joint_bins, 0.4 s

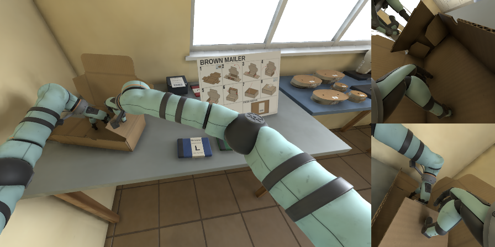R joints 102 10 -66 61 70 -48 41, 605 234 117, 20 27 -94, 58 74 34, 19, tips 13 17 90, 14 60 90, 5 37 60. L joints 70 45 -14 44 119 -112 -49, 652 328 13, 9 0 -100, -12 99 -1, 54, tips 14 7 103, 13 -83 105, 5 -37 62. Torso joints 143. Base. Head -3 30. Camera 216 -7 454, 71 -4 -70, -5 -100 1

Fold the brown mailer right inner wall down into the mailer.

118 111 124 104 117 146 116 27 128 133 127 129 123 127 128 128 128 129 128 128 126 128 128 127 125 128 128 128 128 129 128 128 128 128 128 128 128 128 128 128
